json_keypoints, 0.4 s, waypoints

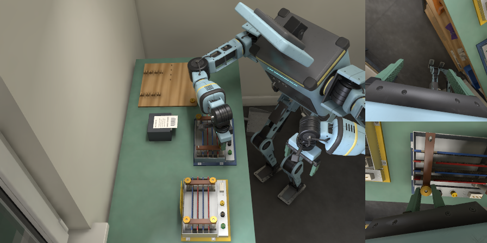R 528 -11 89, -1 0 -100, -42 -91 0, 26. L 429 316 201, -1 0 -100, 0 -100 0, 110. Base. Camera 1243 713 1445, -38 -53 -76, -76 64 -7
{"right": {"points": [529.3, -11.1, 208.8, 537.6, 10.4, 88.8, 518.3, -31.6, 88.8]}, "left": {"points": [430.1, 317.0, 321.4, 429.4, 251.4, 201.7, 429.3, 381.4, 201.1]}, "base": [0.0, 0.0, 0.000]}

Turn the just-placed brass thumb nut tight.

{"right": {"points": [529.5, -10.6, 211.6, 538.2, -8.6, 91.5, 518.8, -13.5, 91.7]}, "left": {"points": [430.2, 317.3, 321.5, 429.5, 251.7, 201.9, 429.4, 381.6, 201.2]}, "base": [0.0, 0.1, 0.000]}
